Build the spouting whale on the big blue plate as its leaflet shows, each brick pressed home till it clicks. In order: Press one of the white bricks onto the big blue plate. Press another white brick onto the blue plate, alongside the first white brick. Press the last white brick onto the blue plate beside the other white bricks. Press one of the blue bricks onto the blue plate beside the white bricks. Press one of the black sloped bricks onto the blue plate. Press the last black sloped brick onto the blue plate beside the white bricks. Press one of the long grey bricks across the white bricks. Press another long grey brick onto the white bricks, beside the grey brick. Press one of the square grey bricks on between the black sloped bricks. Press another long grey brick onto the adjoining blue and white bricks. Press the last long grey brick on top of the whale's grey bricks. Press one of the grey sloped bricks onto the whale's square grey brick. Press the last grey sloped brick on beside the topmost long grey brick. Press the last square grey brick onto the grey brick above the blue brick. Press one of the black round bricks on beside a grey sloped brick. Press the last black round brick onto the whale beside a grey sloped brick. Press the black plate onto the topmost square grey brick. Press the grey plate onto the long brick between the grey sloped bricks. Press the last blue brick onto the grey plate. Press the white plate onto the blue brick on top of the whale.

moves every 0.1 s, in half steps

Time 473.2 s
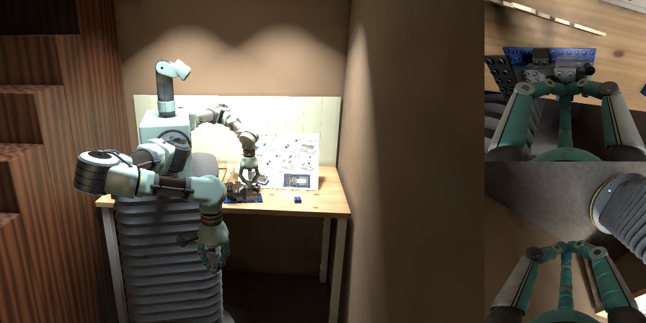C521 R478665470500600500499500600000t500494646i507506646m494506647e412586455 L505688669500600500583500556000t500508633i506497633m492496633e468613727

L496528502t500498498i497502497m503502498
L496534502t500492494i488507490m511507491
L496540502t500485488i480511481m519511482
L496540502t500482486i476514476m523513477
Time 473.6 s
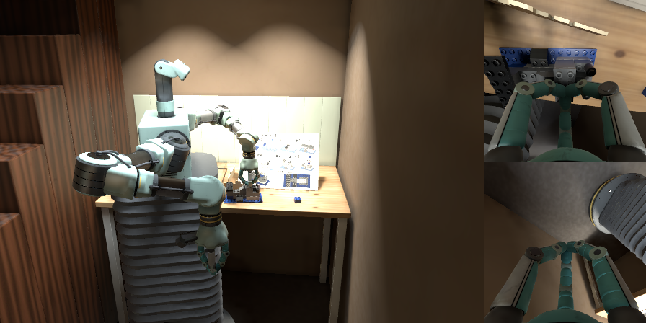C521 R478665470501600500499500600000t500494646i507506646m494506647e412587455 L505690669501600500583499556000t500507630i505497630m494497630e469614727

L496540505i477513479m522512480
hold
L496536505
L496524505
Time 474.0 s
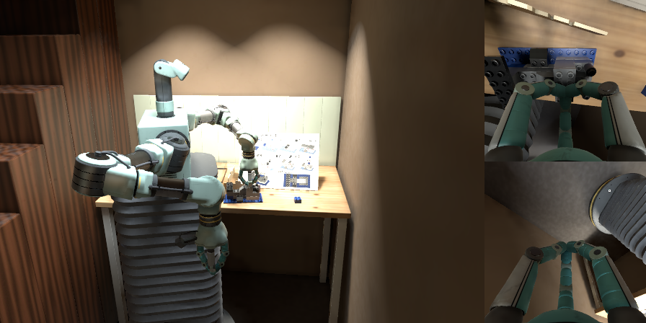C521 R477665470501600500499500600000t500494646i507506646m494506647e412587455 L505690669502600500583499556000t500507630i505497630m494497630e468615727

L496506505
L496486505
L496466505
L496464502i477513477
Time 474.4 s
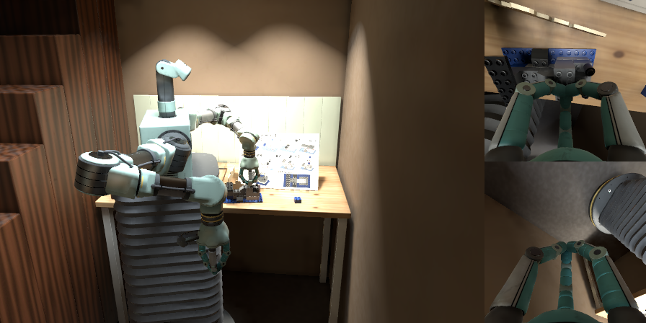C521 R479665470500600500499500600000t500494646i507506646m494506647e412587455 L506688670500600500583500556000t500506632i505498632m494497632e468614727

L496470500
Lm522512478
hold
hold
